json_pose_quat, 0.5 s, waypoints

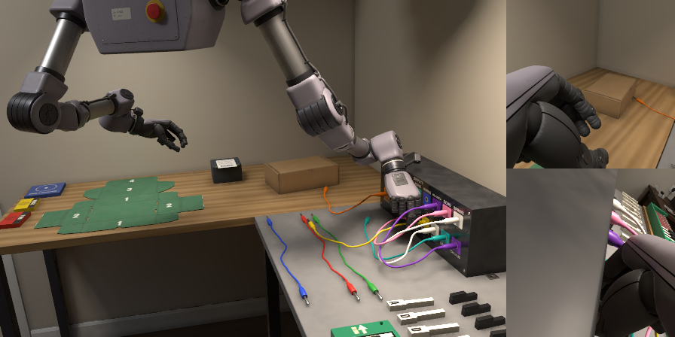R 227 -581 71, -3 -10 -99, -91 -41 7, 0, tips 14 38 124, 21 53 125, 5 51 126, -12 42 56, -28 40 51. L 257 133 253, 10 -66 -75, -97 8 -21, 22, tips 15 -28 124, 22 -65 125, 5 -66 125, -11 -40 66, -27 -38 59. Base. Camera -987 -615 596, 89 36 -29, 36 -93 -6
{"right": {"position": [0.227, -0.581, 0.071], "rotation": [0.050, 0.839, -0.542, 0.016], "gripper": 0.000, "thumb": [0.014, 0.038, 0.124], "index": [0.021, 0.053, 0.125], "middle": [0.005, 0.051, 0.126], "ring": [-0.012, 0.042, 0.056], "little": [-0.028, 0.040, 0.051]}, "left": {"position": [0.257, 0.133, 0.253], "rotation": [0.184, 0.605, -0.713, 0.303], "gripper": 0.022, "thumb": [0.015, -0.028, 0.124], "index": [0.022, -0.065, 0.125], "middle": [0.005, -0.066, 0.125], "ring": [-0.011, -0.040, 0.066], "little": [-0.027, -0.038, 0.059]}, "base": [0.000, 0.000, 0.000]}

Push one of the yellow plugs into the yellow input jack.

{"right": {"position": [0.236, -0.594, 0.073], "rotation": [0.051, 0.839, -0.541, 0.022], "thumb": [0.021, 0.079, 0.099], "index": [0.019, 0.030, 0.113], "middle": [0.005, 0.029, 0.112], "little": [-0.027, 0.040, 0.051]}, "left": {"position": [0.258, 0.131, 0.253], "rotation": [0.184, 0.605, -0.713, 0.304], "thumb": [0.014, -0.029, 0.125], "middle": [0.005, -0.067, 0.125]}}
